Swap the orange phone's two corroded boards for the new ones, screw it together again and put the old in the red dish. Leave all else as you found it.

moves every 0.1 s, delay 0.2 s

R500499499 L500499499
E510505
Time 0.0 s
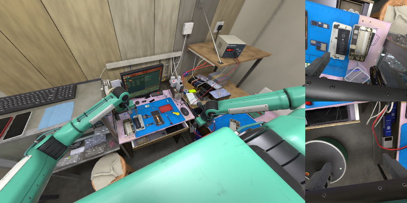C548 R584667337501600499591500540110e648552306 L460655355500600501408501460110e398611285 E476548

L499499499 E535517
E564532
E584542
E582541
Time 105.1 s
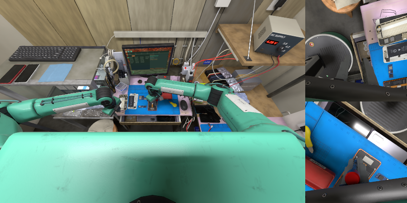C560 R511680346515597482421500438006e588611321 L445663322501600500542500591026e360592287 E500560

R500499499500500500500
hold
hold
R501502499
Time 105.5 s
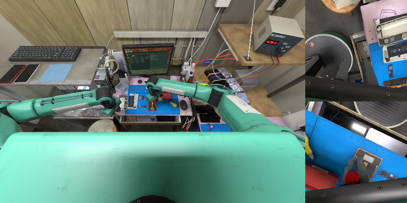C560 R511679346514597481419500442006e588611321 L445663322501600500542500591026e360592287 E500560

R501504498
R502504498
R502502499
hold
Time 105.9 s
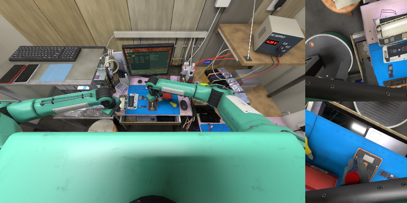C560 R511681346514597481419500442006e588611321 L445663322501600500542500591026e360592287 E500560

R501501499
hold
hold
R502503499501492500500
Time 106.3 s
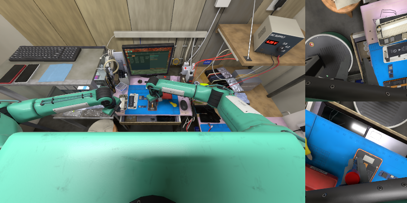C560 R511681346514597481419500442006e588611321 L445663322501600500542500591026e360592287 E500560

R502504498501482500500
R502504498501470499500
R501505498501461499500
R501505498501457499500
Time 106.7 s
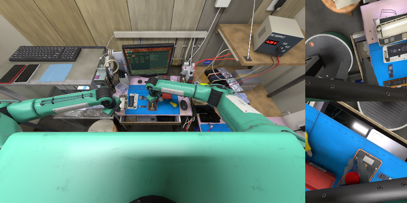C560 R511681346517597485430501429006e587609323 L445663322501600500542500591026e360592287 E500560

R501504498501457499500
R502504498500465499500
R502504498500474500500
R502504498500486500500
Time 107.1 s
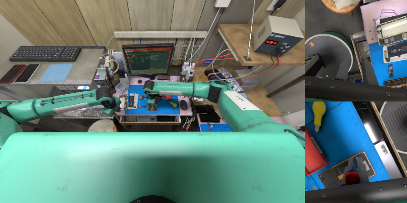C560 R511681346524597498482503402006e585604327 L445663322501600500542500591026e360592287 E500560

R502504498500494500500
hold
hold
hold
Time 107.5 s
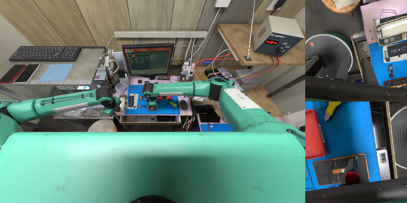C560 R511681346524597503500503400006e586603327 L445663322501600500542500591026e360592287 E500560

hold
R501502499500496500500
R500500499500491500500
R499499499500487500500
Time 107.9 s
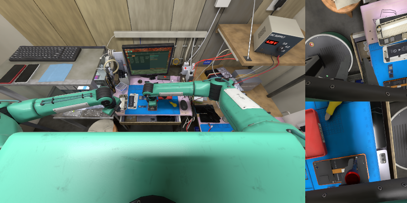C560 R511681346524597503500503400006e586602327 L445663322501600500542500591026e360592287 E500560

R499499499500486500500
R498499499500486500500
R497499499500487500500
R497499499500492500500
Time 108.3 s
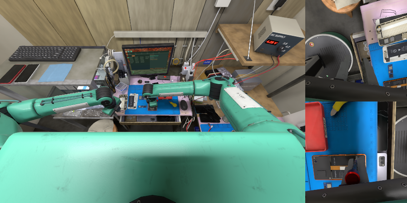C560 R510681346524597507519503402006e585600328 L445663322501600500542500591026e360592287 E500560

R498498499
R498496500
R498494500500501500500
R498495501498511500500
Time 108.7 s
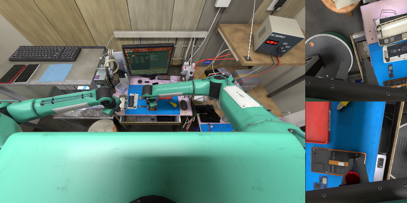C560 R509680346523597509528502404006e584600329 L445663322501600500542500591026e360592287 E500560

R498496501495524500500
R497496501495539500500
R495496500498549500500
R494495499499554499500
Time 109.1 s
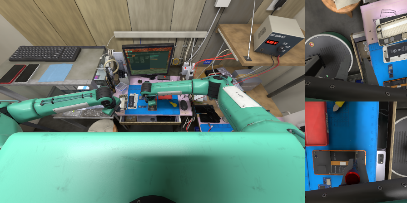C560 R508679347524597499504498400006e582602328 L445663322501600500542500591026e360592287 E500560

R493495499499556499500
R492495500499556499500
R491497500499556499500
R491499499499556499500
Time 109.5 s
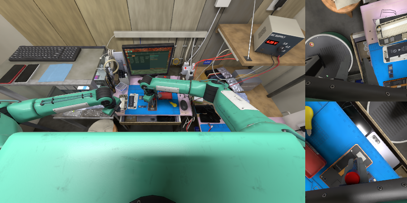C560 R504677347517597480432497427006e581608324 L445663322501600500542500591026e360592287 E500560

R491501499499556499500
R491503499499555498500e507521483
R491504499499556498500
R493505498499556499500
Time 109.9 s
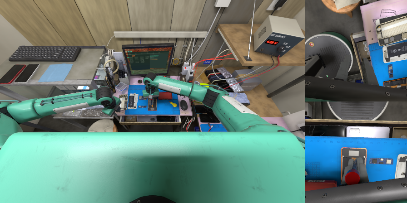C560 R500677347498596472400498500006e584616318 L445663322501600500542500591026e360592287 E500560

R495504499500556499500
R496503498499555499500
R497502498499553499500
R499501499499544499500
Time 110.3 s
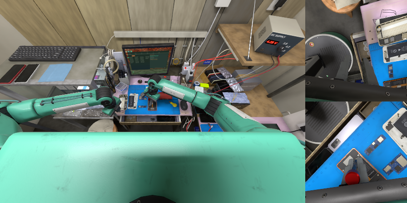C560 R497679347480596481432500573006e589625309 L445663322501600500542500591026e359592287 E500560

R500500499499532499500
R501500499500518500500
R501499499
hold
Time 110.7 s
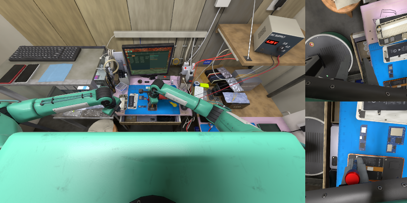C560 R496680346474596493483502599006e591630303 L445663322501600500542500591026e359592287 E500560

hold
R500502499500500500500
R499504499500501500500
R500504499
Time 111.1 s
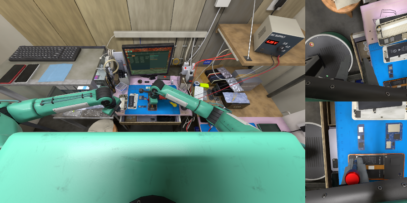C560 R496680346474596494485502599006e591630303 L445663322501600500542500591026e360592287 E500560

R501502499
R501501499500500500500
hold
hold
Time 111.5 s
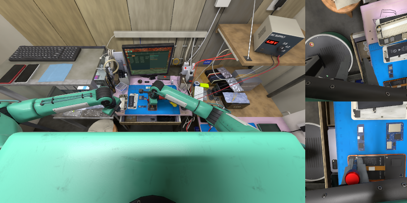C560 R496681346473596495486502599006e591631302 L445663322501600500542500591026e360592287 E500560

R502502499500489500500
R502503498501477500500
R501503499501462500500
R501504499501451500500
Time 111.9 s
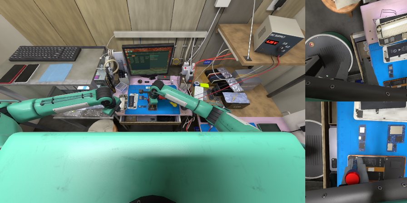C560 R496681347474596491471501596006e591629304 L445663322501600500542500591026e360592287 E500560

R501504499501446500500
R501504499502443501500
R501504499502443501500
R501504499502445501500
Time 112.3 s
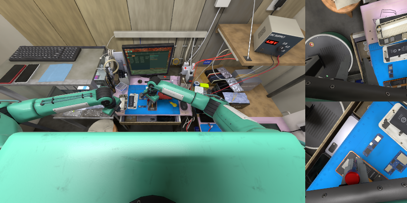C560 R496681347486596476413500549006e585621315 L445663322501600500542500591026e360592287 E500560

R501504498502444501500
R501504498502444501500e478487513
R501504498501444501500
R501504498501444501500
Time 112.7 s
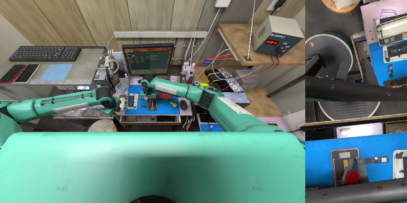C560 R496681347506596474404498471006e576613322 L445663322501600500542500591026e360592287 E500560

R501504498501444502500
R501505498501444502500
R502505498501445502500
R502505498501444502500
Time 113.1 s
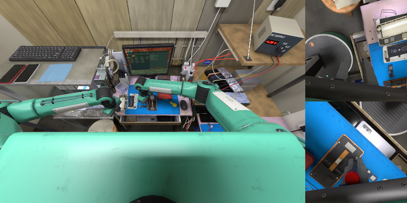C560 R496681347522597487456498410006e570606327 L445663322501600500542500591026e360592287 E500560

R502505498501444502500
R502505498501444501500
R502505498501445501500
R502505498500444501500
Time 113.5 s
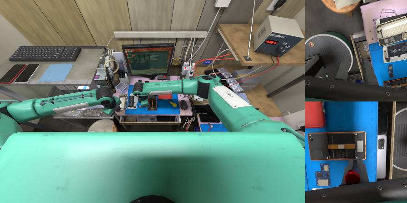C560 R496681347522597508535499406006e571599331 L445663322501600500542500591026e360592287 E500560

R502505498500443501500
R502505498500445501500
R502505498500445501500
R502505498500444501500
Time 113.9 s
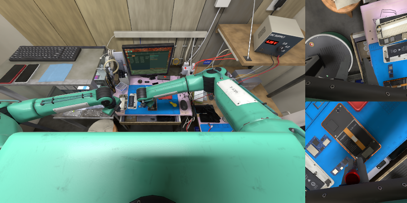C560 R496681347509597522592501460006e576591334 L445663322501600500542500591026e360592287 E500560

R503505498500444501500
R503505498500446501500
R503505498500455500500
R502505498500467500500
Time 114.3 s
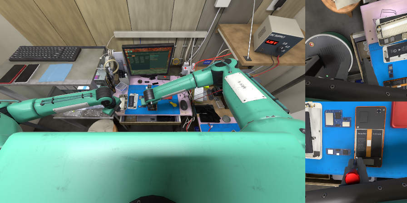C560 R496681347488597522592503538006e583581336 L445663322501600500542500591026e360592287 E500560

R502505498500482499500
hold
hold
hold
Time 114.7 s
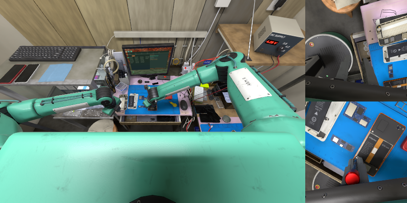C560 R496681347482597518576502565006e584577337 L445663322501600500542500591026e360592287 E500560

R501502498
R500499499499502500500
R500498499499512499500
R500498499499525499500
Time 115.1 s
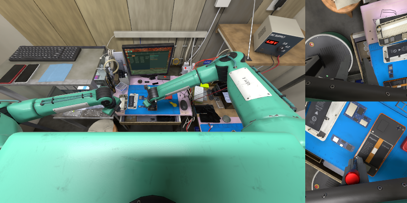C560 R496681346483597517577502564006e584577337 L445663322501600500542500591026e360592287 E500560

R499498499499539499500
R500498499499550499500
R500499499500556499500
R500500500500558499500
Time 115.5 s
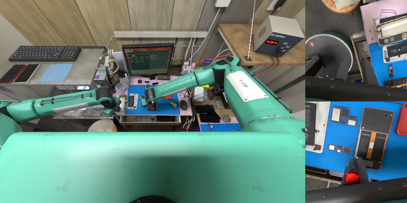C560 R496680346495597522599502516006e581584336 L445663322501600500542500591026e359592287 E500560

R500500500499558499500
R501499499499558499500
R501499499499557499500
R501499500499556499500
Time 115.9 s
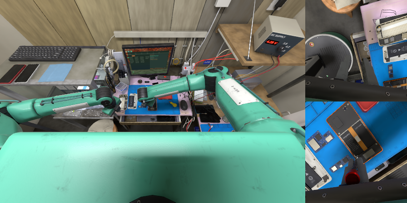C560 R496680346515597517577500436006e575594333 L445663322501600500542500591026e360592287 E500560

R500499500499557499500
R501499499499557498500
R501500499499557499500
R501500499500557499500
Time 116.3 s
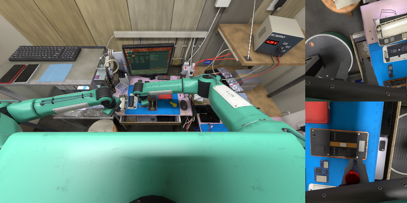C560 R496680347524597498504497400006e571602329 L445663322501600500542500591026e360592287 E500560

R502499500500557499500
R502499500499557499500
R501499499499557499500
R501500499499557499500
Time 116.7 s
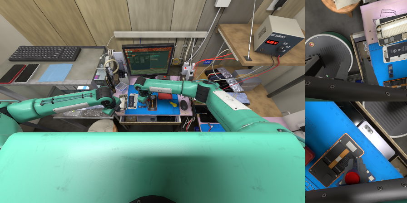C560 R496680347516597480428497431006e573609325 L445663322501600500542500591026e360592287 E500560

R501500499499557499500
R502500499499558499500
R501499499499557499500e519520481
R501499499499557499500
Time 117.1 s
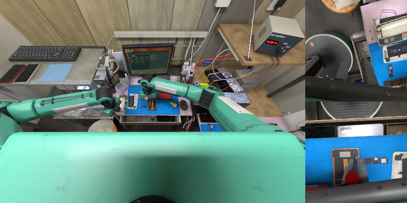C560 R496681347497596473400499508006e580616320 L445663322501600500542500591026e360592287 E500560

R501499498499557499500
R501499498499556499500
R501500499498551499500
R501501499499542499500
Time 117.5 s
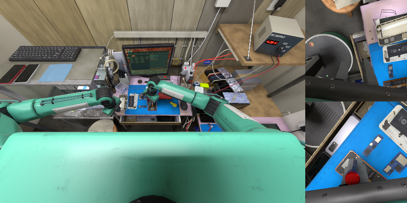C560 R496681346479596483439500579006e589624310 L445663322501600500542500591026e360592287 E500560

R501502499499531499500
R501502499500520500500
R501501499500511500500
hold
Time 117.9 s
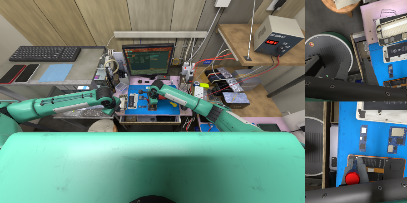C560 R496681346474596493482502598006e591629304 L445663322501600500542500591026e360592287 E500560

R501501499
hold
hold
R501502499500497500500
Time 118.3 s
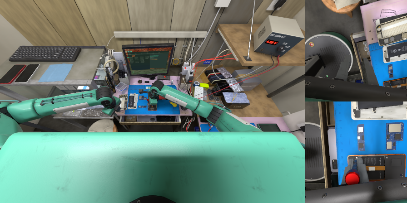C560 R496681346474596494486502599006e591630303 L445663322501600500542500591026e360592287 E500560

R502503498500487500500
R502505498501475500500
R502505498501459500500
R502505498501446500500
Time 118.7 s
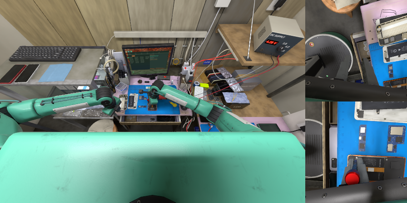C560 R496681347474596491469501595006e591628306 L445663322501600500542500591026e360592287 E500560

R501505499501440500500
R501505499502439500500
R502505498502438500500
R502505498502439501500
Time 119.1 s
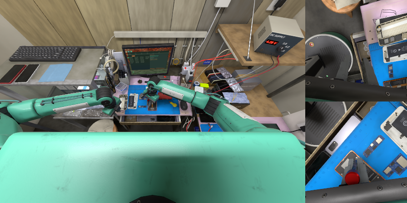C560 R496681347488596475410499543006e584619316 L445663322501600500542500591026e360592287 E500560

R502505498501438501500
R501505498501439501500
R501505498502438501500
R502505498502439501500e485488509
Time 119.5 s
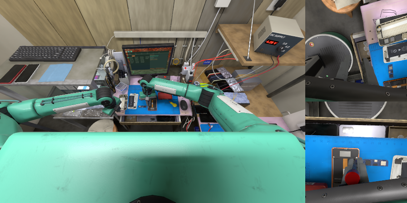C560 R496681347509596475410498457006e575611324 L445663322500600500542500591026e360592287 E500560

R502505498501438501500
R502505498501439502500
R502505498501439502500
R502505498500438501500
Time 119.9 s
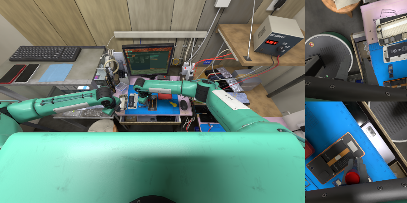C560 R496681347523597492475498403006e570604329 L445663322501600500542500591026e360592287 E500560

R502505498500438501500
R502505498500439501500
R502505498500439501500
R503505498500438501500
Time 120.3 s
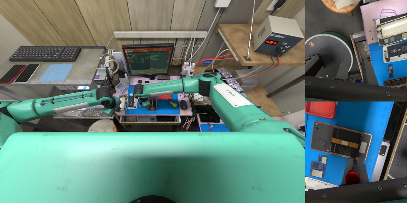C560 R496681347519597513559500419006e573596332 L445663322501600500542500591026e360592287 E500560

R503505498500439502500
R503505498500439501500
R502505498500439500500
R503505498500441500500
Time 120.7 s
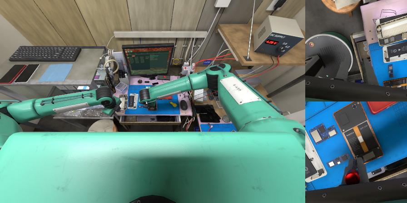C560 R496681347500597524600502494006e580587335 L445663322501600500542500591026e360592287 E500560

R503505498500452500500
R503505499500464500500
R503505498500480500500
hold
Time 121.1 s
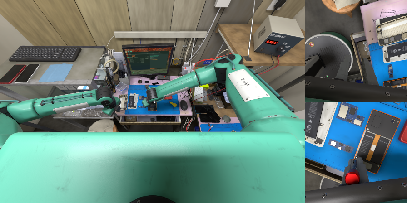C560 R496681347483597519580503560006e584578337 L445663322501600500542500591026e359592287 E500560

R502505498499498499500
hold
hold
hold
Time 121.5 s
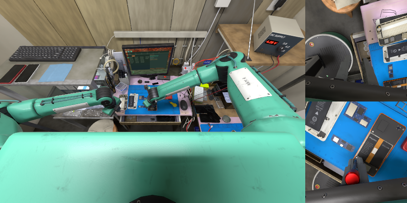C560 R496681347482597517576503565006e584577337 L445663322501600500542500591026e360592287 E500560

R501502499499500499500
R501499499499503499500
R500498499499512499500
R500498499500524499500
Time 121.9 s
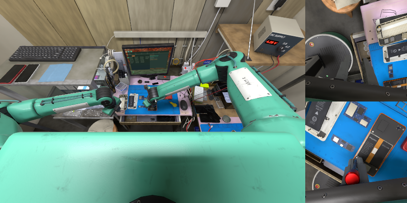C560 R496681346483597517578503563006e584577337 L445663322501600500542500591026e360592287 E500560

R500498499500539499500
R500499499499550499500
R501499500499556499500
R501499500499557498500
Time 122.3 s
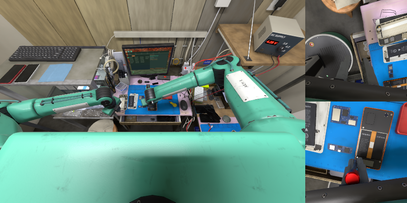C560 R496681346495597522599502515006e581584336 L445663322501600500542500591026e360592287 E500560

R500499500499557498500
R500499500499557499500
R501500499500557499500
R501500499500557499500
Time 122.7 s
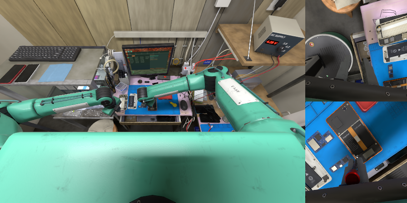C560 R495680347515598517577499436006e575594333 L445663322501600500542500591026e360592287 E500560

R501499499499557499500
R501499500499557499500
R501500500499557499500
R501500500499558499500
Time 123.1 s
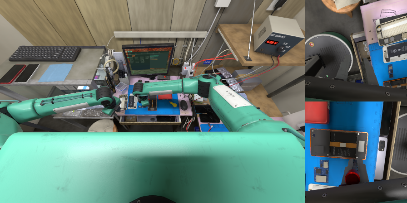C560 R496680347524597499505498400006e571602330 L445663322501600500542500591026e360592287 E500560

R501499500499557499500
R501499499499557498500
R502499498499557498500
R502499499500557499500
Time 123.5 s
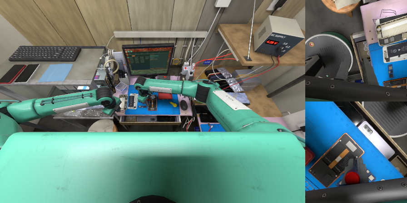C560 R495680347516597479428497431006e572608326 L445663322501600500542500591026e360592287 E500560

R501499499500558499500
R501500499499556499500
R501500499499557499500
R501499499499557499500
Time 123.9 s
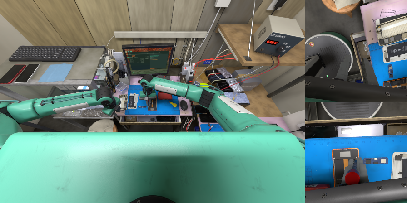C560 R496681346497596473400499507006e580615320 L445663322501600500542500591026e360592287 E500560

R501499499499558499500
R501500499499557499500
R501500498499550499500
R501500499499542499500
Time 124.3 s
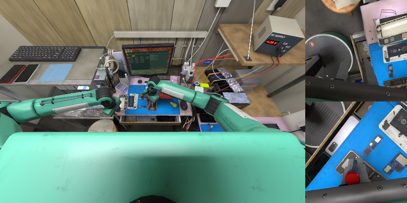C560 R496681346479596483439501579006e589623311 L445663322501600500542500591026e359592287 E500560

R501501499499531500500
R502502499499520500500
R502502499500510500500
hold
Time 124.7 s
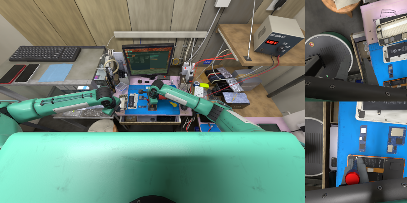C560 R496681346474596493482502598006e592628305 L445663322501600500542500591026e360592287 E500560

hold
hold
R502503498500488499500
R502505498501474500500
